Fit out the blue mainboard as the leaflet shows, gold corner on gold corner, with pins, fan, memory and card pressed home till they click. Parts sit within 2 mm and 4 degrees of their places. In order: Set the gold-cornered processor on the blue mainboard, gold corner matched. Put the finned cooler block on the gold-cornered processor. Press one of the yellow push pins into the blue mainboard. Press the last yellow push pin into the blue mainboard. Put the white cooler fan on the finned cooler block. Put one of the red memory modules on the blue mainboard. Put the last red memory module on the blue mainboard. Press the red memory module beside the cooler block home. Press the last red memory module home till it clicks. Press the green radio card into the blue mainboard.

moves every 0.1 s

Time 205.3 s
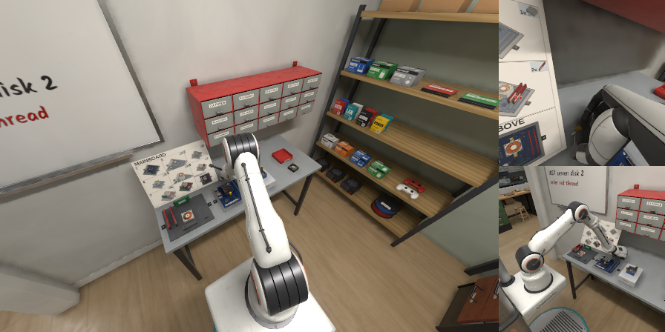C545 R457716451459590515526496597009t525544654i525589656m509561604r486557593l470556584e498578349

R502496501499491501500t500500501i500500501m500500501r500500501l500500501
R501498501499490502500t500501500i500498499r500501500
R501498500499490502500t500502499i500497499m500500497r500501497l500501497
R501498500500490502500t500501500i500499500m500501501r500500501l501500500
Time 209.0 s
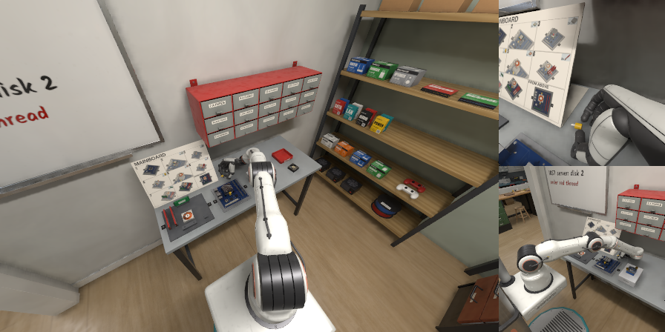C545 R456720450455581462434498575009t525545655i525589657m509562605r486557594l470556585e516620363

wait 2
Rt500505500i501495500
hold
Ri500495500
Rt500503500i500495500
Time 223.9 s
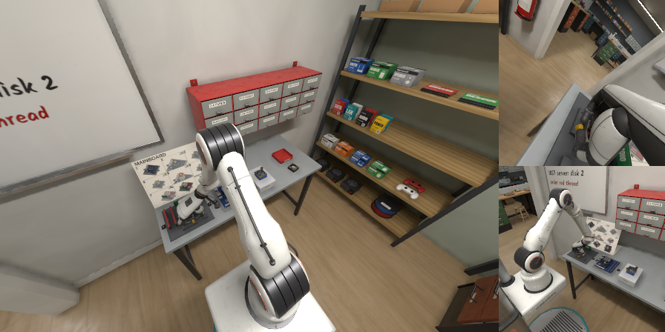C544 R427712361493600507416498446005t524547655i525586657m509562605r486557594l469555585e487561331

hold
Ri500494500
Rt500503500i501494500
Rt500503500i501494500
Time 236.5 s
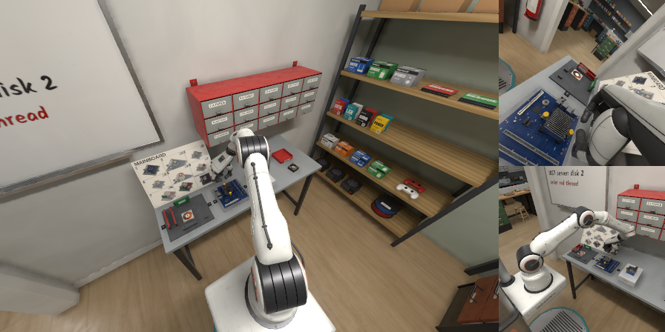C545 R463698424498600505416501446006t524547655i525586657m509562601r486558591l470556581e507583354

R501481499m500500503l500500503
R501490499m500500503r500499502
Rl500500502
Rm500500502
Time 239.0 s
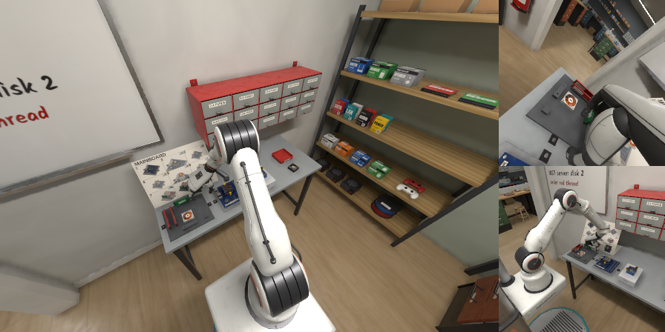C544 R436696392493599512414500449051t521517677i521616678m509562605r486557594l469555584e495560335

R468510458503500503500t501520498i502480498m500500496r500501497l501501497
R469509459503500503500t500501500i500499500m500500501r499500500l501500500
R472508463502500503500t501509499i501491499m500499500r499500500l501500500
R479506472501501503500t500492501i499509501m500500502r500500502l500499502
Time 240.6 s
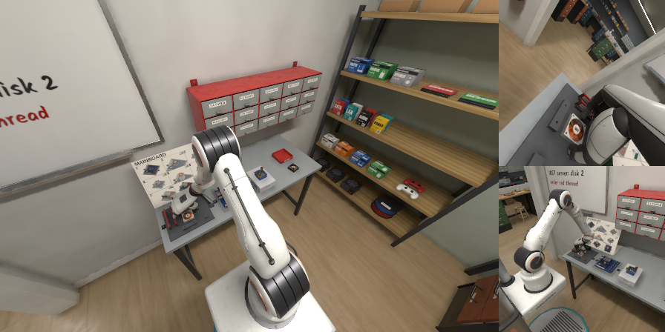C544 R416712370487598518414498449042t521523677i521610678m509562605r486557594l470555585e484563331

hold
hold
R501500500
Rt500502500i500499500
R501499500t500506500i500495500
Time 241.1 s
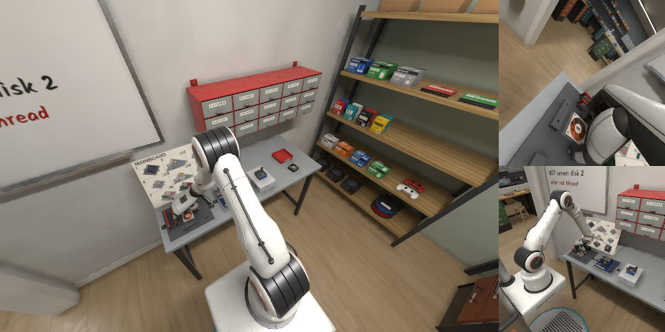C544 R416713370487598518414498449042t521523676i521610678m509562605r486557594l470555585e483564332

hold
Rt500505500i500494500
Rt501505500i500494500
Ri500499500
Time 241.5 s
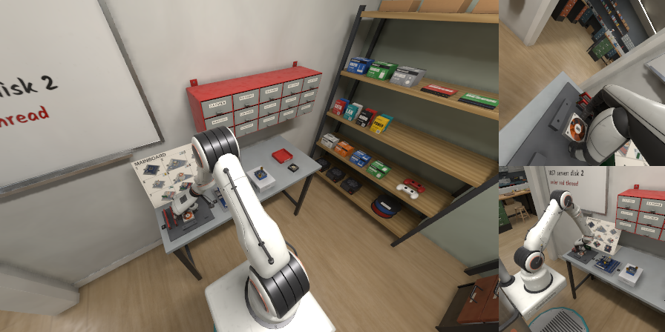C544 R416713370487597518414498449034t521528677i521605678m509562605r486557594l470555585e483564332

Ri500496499r500500499l500500499
Rt501509498i501490498m500500496r500500496l501501497
Rt501514497i502484497l501501496
Rt501515497m500500495r500500496l501501496
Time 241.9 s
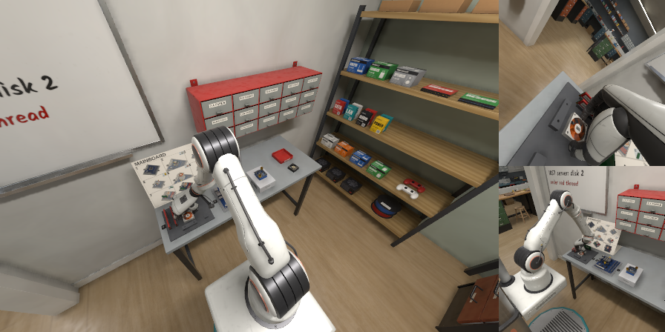C544 R416713370487597518414498449032t521529676i522603678m509562601r486557590l470556581e483564332

Ri502485497m500500495r500500496l501501496
Ri501485497r500500496
Rm500500496r500501496l501501497
Rt501515498m500500496r500501496l500501497
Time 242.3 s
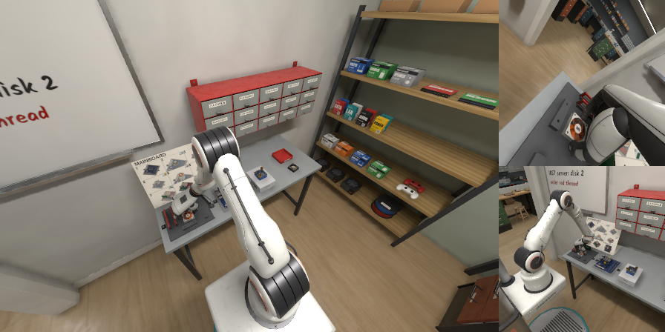C544 R416713370487597518414498449032t521529676i521603678m509562596r486558586l470557577e483564332

hold
Rm500500496r499501496l500501497
R502499500m500500496l500501497
hold
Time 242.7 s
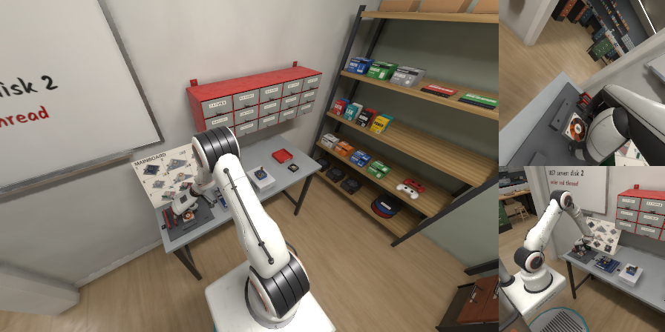C544 R416713370487597518414498449032t521529677i521603678m509562592r486558582l470559574e483564332

Rm500501497r500502498l500501498
hold
hold
R501484499
R502468501
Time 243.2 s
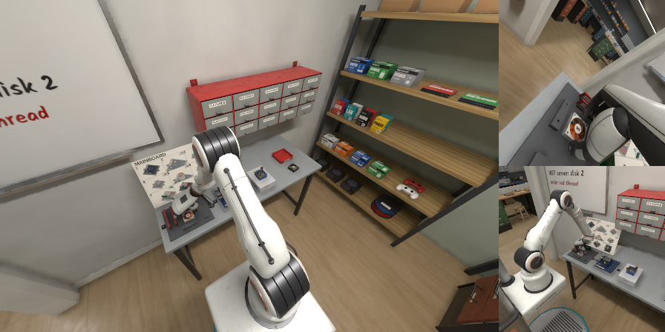C544 R417712370487598518414498449032t521529677i521603678m509563589r486560580l469560572e484562331

R511459508
R521463517
R532476526499499500500
R539491532
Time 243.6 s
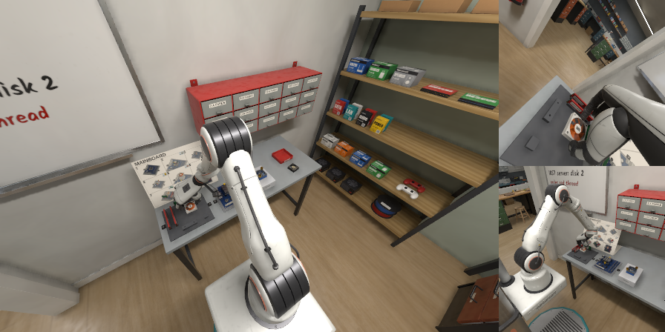C544 R425696377486597518414497449032t521529677i521603678m509563589r486560580l469560572e492555328

R542498535500499500500
R542499535500499499500
R542500535500499499500
R543500536t500515497m500501500r499501499
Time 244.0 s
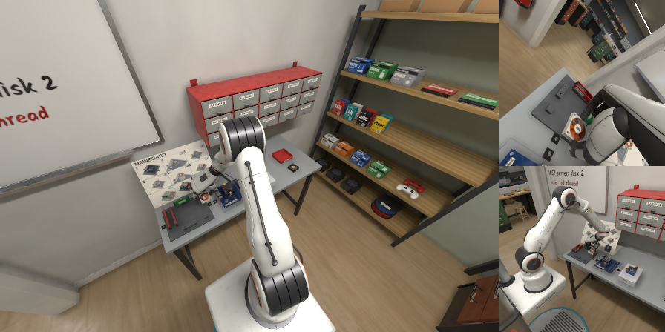C544 R442696392485597517415497447032t521529677i521603678m509563589r486560580l469560572e501558335

R542500535501499499500
R541500535
R541501534500499499500
R538501532
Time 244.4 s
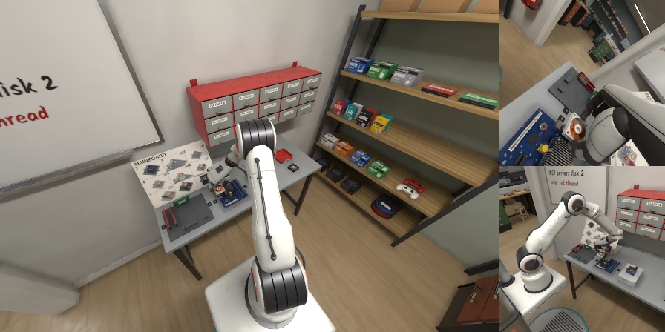C544 R460696407485597517416497446033t521529676i521603678m509564589r485561579l469560572e509564343

R529505524
R519508515501500499500
R508506506
hold
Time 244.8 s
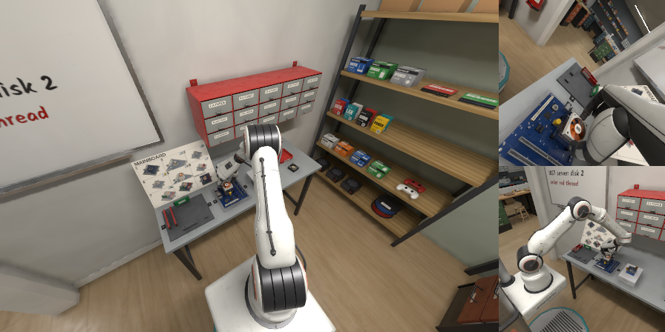C545 R469698415485597517416497446033t521529676i521603678m509564589r485561579l469560572e513570347

R500500499
hold
R500499499
hold
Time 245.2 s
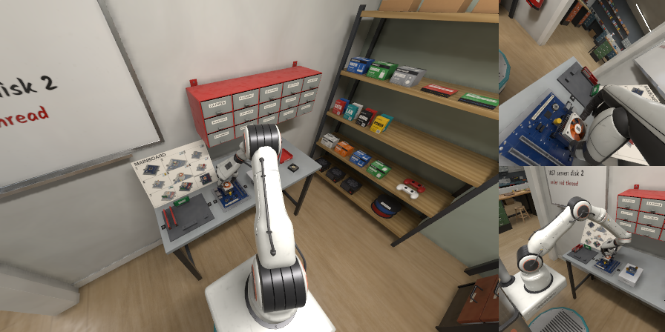C545 R469699415486597518416498446033t521529676i521603678m509564589r485561579l469560572e513569347

hold
R500498499
hold
R500499499
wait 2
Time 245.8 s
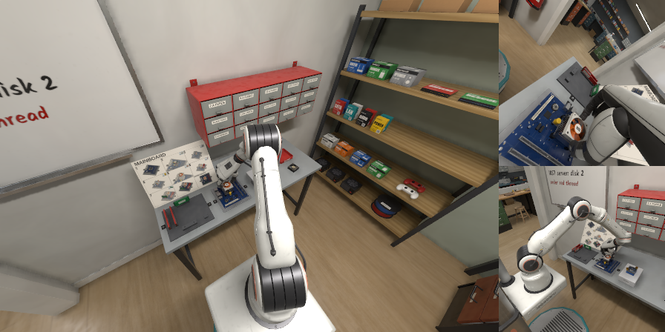C545 R469698415486597518416498446033t521529676i521603678m509564589r485561579l469560572e513569347

R500500499
R499501498499500499500
R498502498
R499503499499500499500
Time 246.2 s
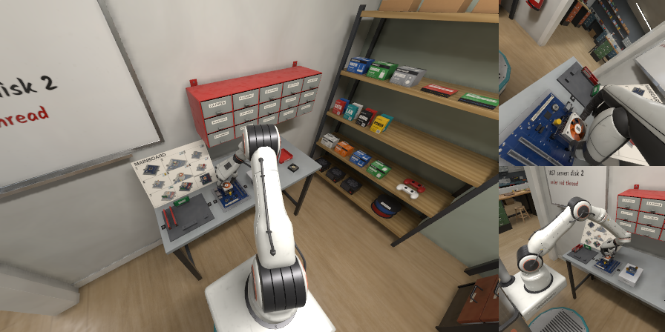C545 R468700415487598517416498446033t521529676i521603678m509564589r485561579l469560572e512570347

R500503499
R500504499
R500504499
R500505499
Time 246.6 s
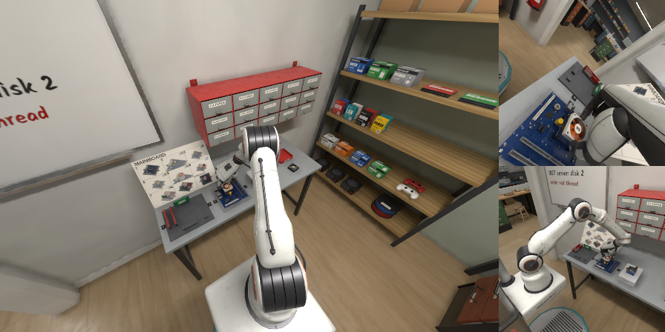C545 R468702415487598516416498446033t521529676i521603678m509564589r485561579l469560572e512571348

R500503499
R500499499
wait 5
R500500499
R500501499t502528494i504473494m500499502r500500501l501499501
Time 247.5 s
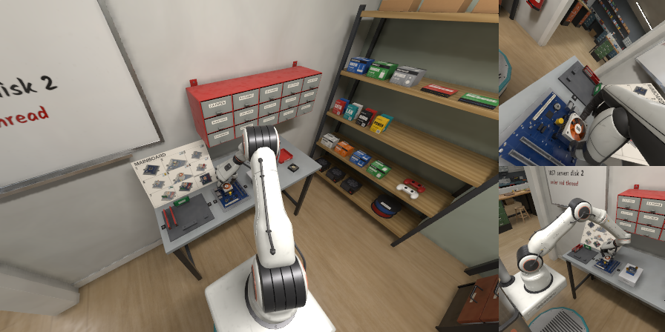C545 R468702415487598516416498446033t521529676i521603678m509564589r485561579l469560572e512571348

R500503498t504544486i506458486r500500502l501499502
R501506498t505550483i507452483m500500501r500500501l500499501
R501509498t505550482i507452482r500501499
R500511497t506550483m500501499l500501499
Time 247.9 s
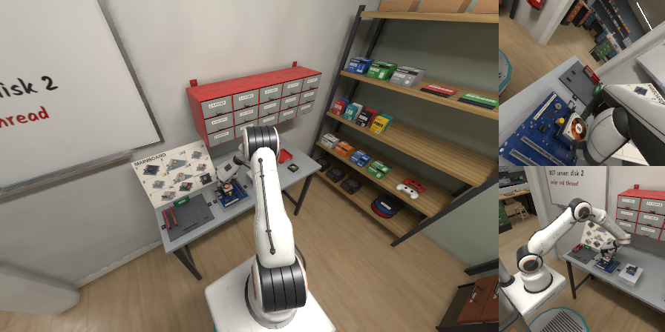C544 R468702415487598517416498446031t520531676i520603677m509564590r486561581l469559573e512572349

R500514497i509451482
R500516497m500500499
R500516497
R500515497
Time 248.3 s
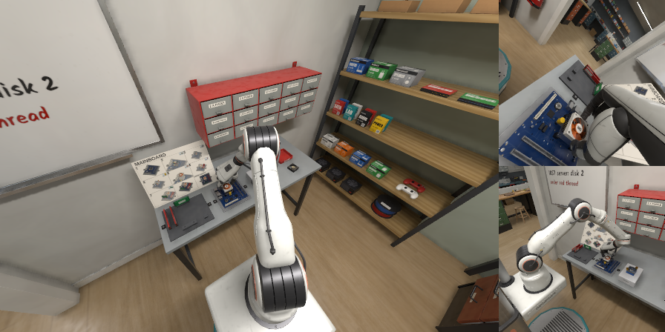C544 R468703415487598517416498446031t519531676i520603677m509564589r486561580l468560572e512572349

R499509498
R499504498
R499503498
hold
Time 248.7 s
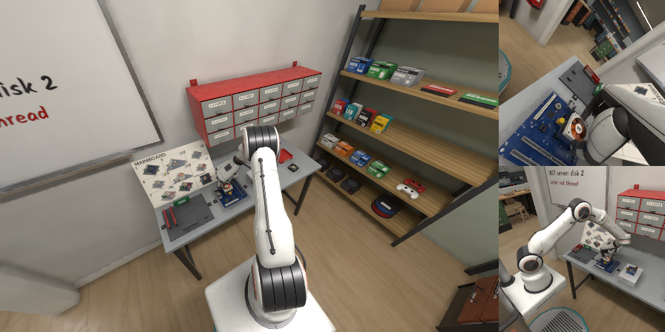C544 R469702415487598517416498446031t519531676i520603677m509564589r486561580l468560572e512571349

hold
R499502498t503526494i504474494
R499501498t499500500i500499500
R499500499t500499500i500501500
R500499499t500499500i500502500
R500499499t500500499i500502500
R500498499t500499500i500503500
